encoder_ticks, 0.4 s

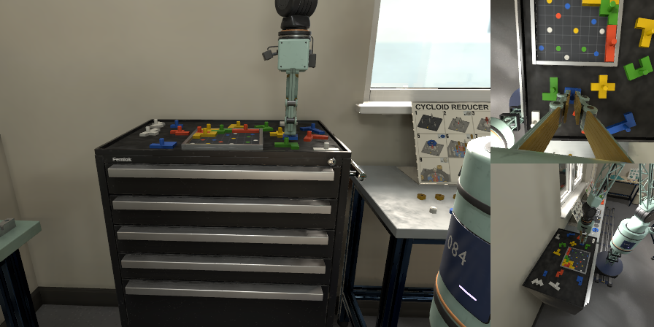R joints 56 33 126 0 21 -50, 365 -501 46, 0 0 -100, -11 -99 0, 11. Torso joints 217. Base. Camera 454 425 232, 5 -95 -31, -100 -5 0
2687,2420,3483,2046,2286,1484,11,217,0,0,2048

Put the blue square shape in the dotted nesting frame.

2667,2412,3415,2048,2365,1485,0,217,0,0,2048
